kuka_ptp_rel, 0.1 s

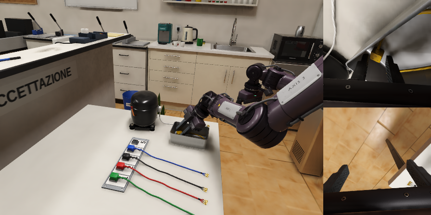R joints 18 -7 -23 81 4 -101 20, 512 -40 104, 0 0 -100, 0 100 0, 110. L joints 26 18 -41 66 10 -69 111, 616 250 29, 40 40 -83, -92 17 -36, 32. Torso joints 845. Camera -52 745 537, 78 -45 -43, -48 -88 5

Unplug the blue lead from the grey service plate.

; hold
